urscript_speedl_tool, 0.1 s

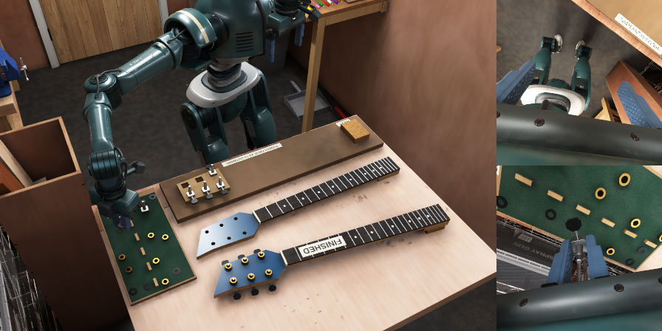R -311 977 746, -1 100 0, 91 1 -41, 19. L 107 791 1237, 0 100 0, -71 0 -71, 110. Base. Camera 2036, 0 72 70, 100 0 0

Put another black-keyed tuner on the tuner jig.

speedl(in_tool([0.169, 0.061, -0.011, -0.01, -0.03, -0.72]), a=5) # right
rq_move(225) # right
speedl(in_tool([0.000, 0.000, 0.000, 0.00, 0.00, 0.00]), a=5) # left
rq_move(0) # left
set_base([0.000, 0.000, 0.00])
